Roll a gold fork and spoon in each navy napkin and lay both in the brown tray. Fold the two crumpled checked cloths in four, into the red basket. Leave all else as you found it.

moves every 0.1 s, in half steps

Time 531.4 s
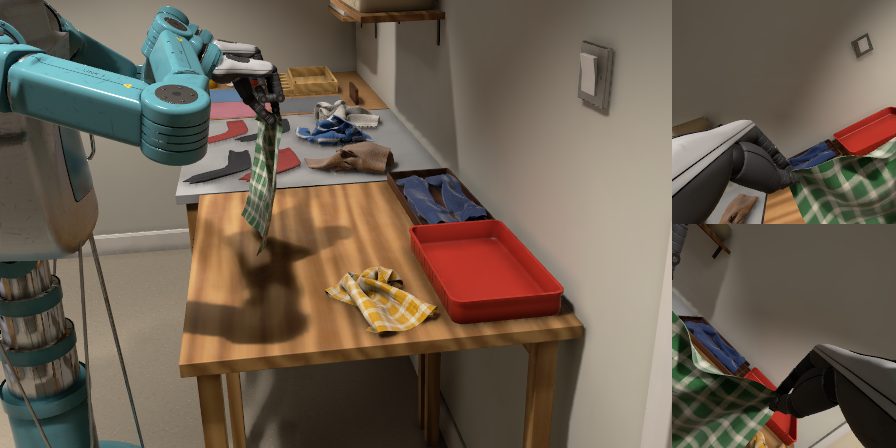C521 R468574580537593507591463519000t515539626i517551626m506545563e442557502 L457574634542589485412537471000t516460625i517449626m506455563e383581687

hold
hold
hold
hold
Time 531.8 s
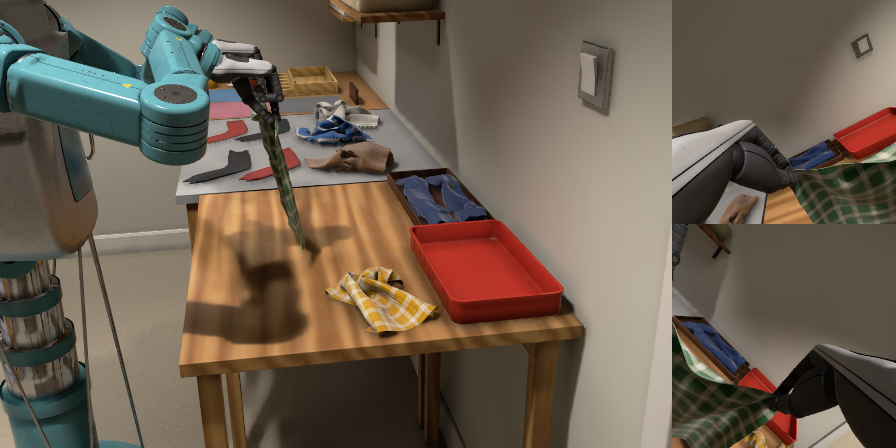C521 R468574580537593507591462519000t515539626i517551626m506545563e442557502 L457574634542589485412537471000t516460625i517449626m506455563e383581687

hold
hold
hold
hold
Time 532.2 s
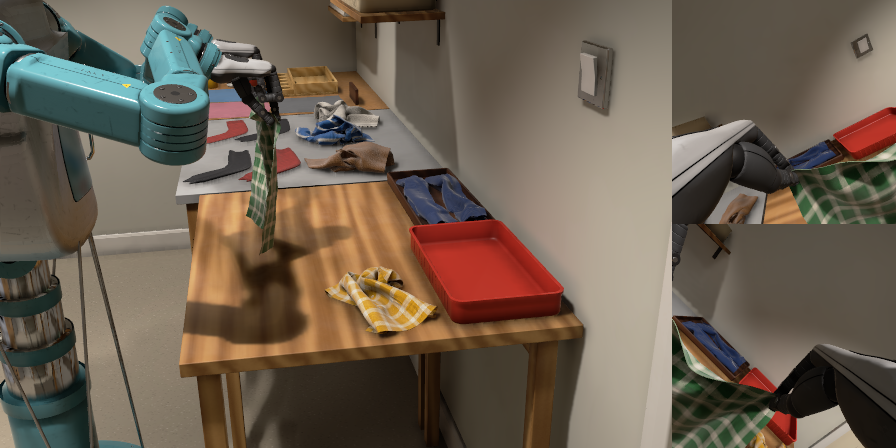C521 R468574580537593507591462519000t515539626i517551626m506545563e442557502 L457574634542589485412537471000t516460625i517449626m506455563e382581687

hold
hold
hold
hold
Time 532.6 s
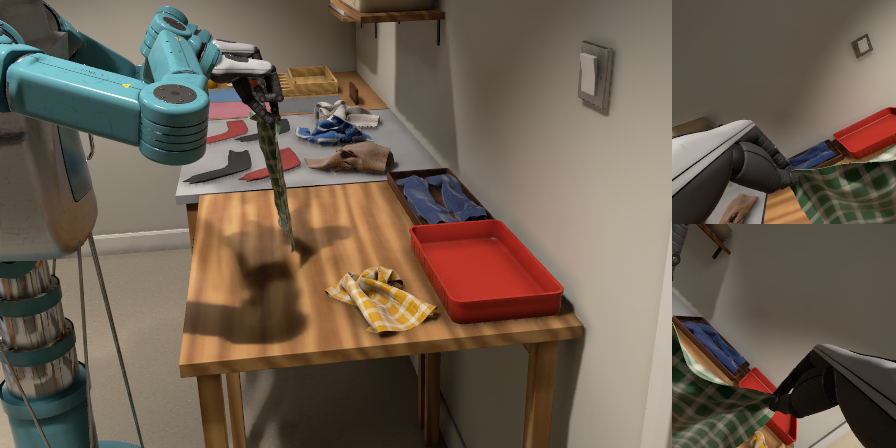C521 R468574580537593507591462519000t515539626i517551626m506545563e442557502 L457574634542589485412537471000t516460625i517449626m506455563e382581687

hold
hold
hold
hold
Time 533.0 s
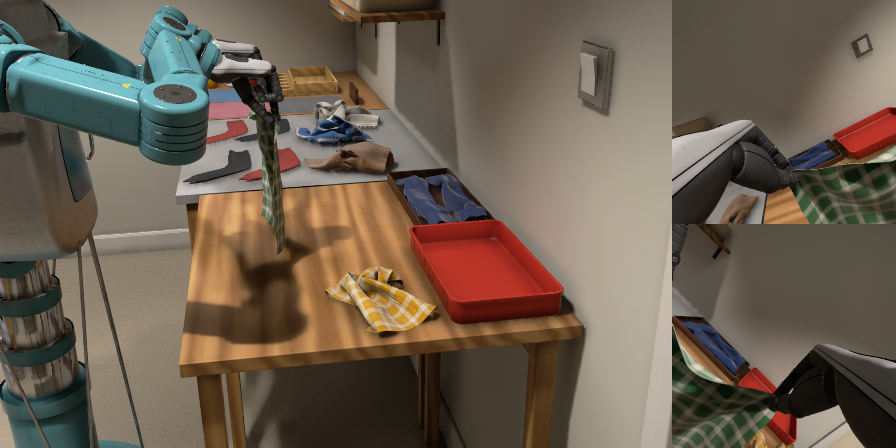C521 R468574580537593507591462519000t515539626i517551626m506545563e442557502 L457574634542589485412537471000t516460625i517449626m506455563e382581687

hold
R506510493 L502510509
R513520488 L507518516500500502500
R518524492502500502500 L513522515
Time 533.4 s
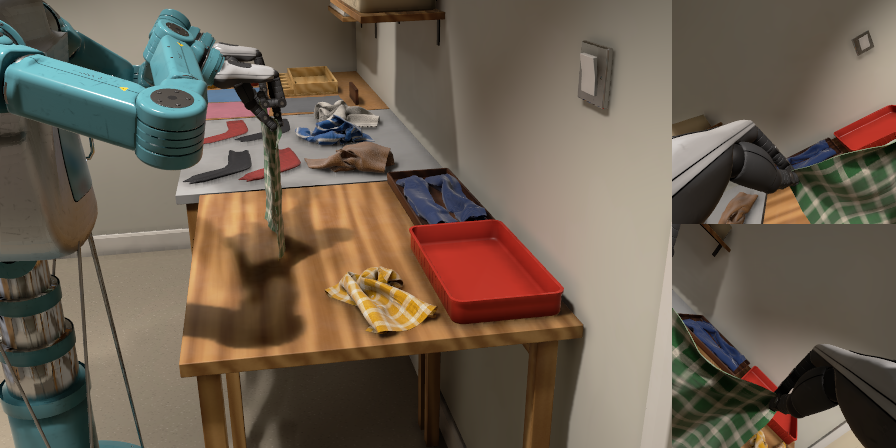C521 R470576579536593507591463520000t515539626i517551626m506545563e441558500 L458576636541590484411536471000t516460625i517449626m506455563e381581688

R521522498 L518524510500500502500
R522522503500500502500 L521524507500502502500
R521522505500500502500 L521522505500502502500
R523522505500500502500 L521522505500500502500
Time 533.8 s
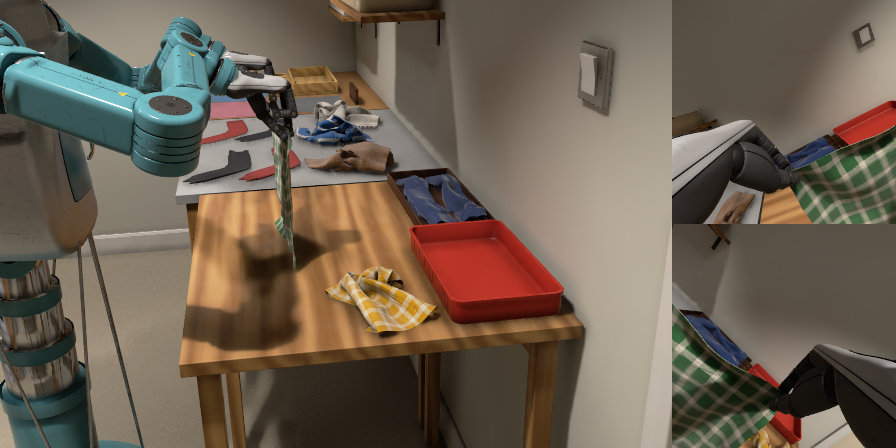C521 R474581580535593507591464519000t515539625i517551626m506545563e440560499 L462581638540590484411534471000t516460625i517449626m506455563e379582688

R523522505500498502500 L524522503500500502500
R521522505499498504500 L524522503499500504500
R523520505 L523520505
R523520505500500502500 L523518507500502502500
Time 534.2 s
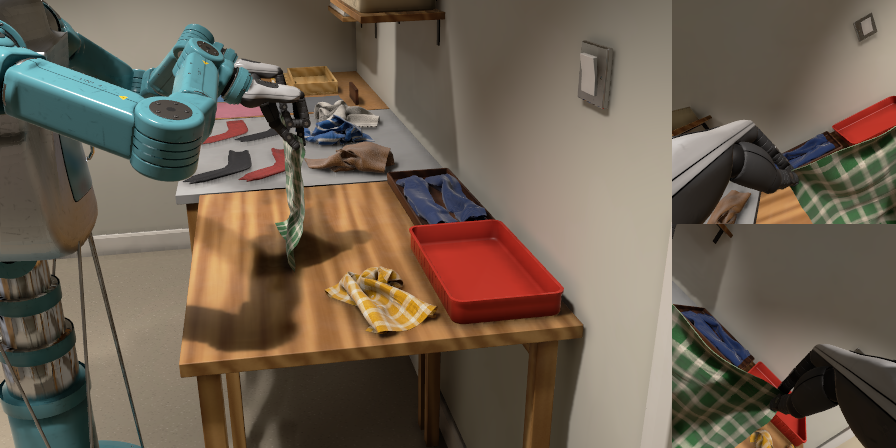C521 R479586581533594507592467520000t514539625i517551626m506545563e440561499 L467586639538591484410532471000t516460625i517449626m506455563e380583687

R523520505499500504500 L523520505499502504500
R523520505 L523520505
R525518506501500504500 L525520506500500502500
R525520506e501500504 L525520506499500504500
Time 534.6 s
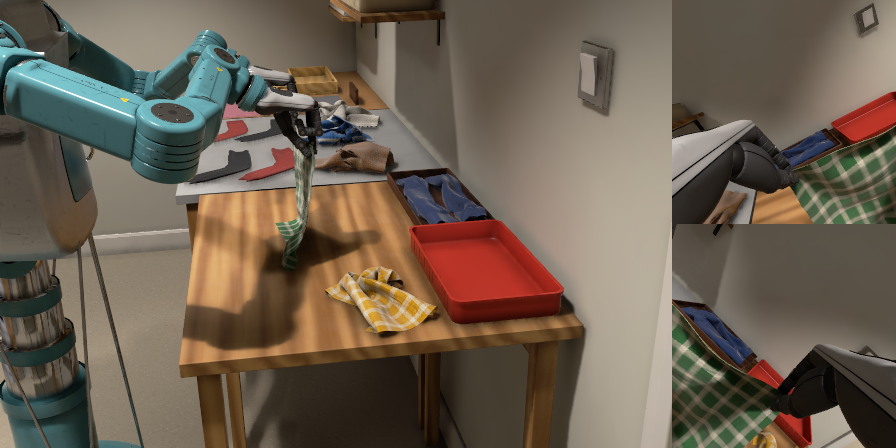C521 R485590582530595507593470520000t513539625i517550625m506545563e440563501 L472591640535592483409530472000t516460625i517449626m506455563e381584685

R523520505500500502500e503496507 L523518505
R524520503499500504500 L523518505500502502500
R525518506499500504500 L523520505500502502500
R525520506 L523520505497502503500
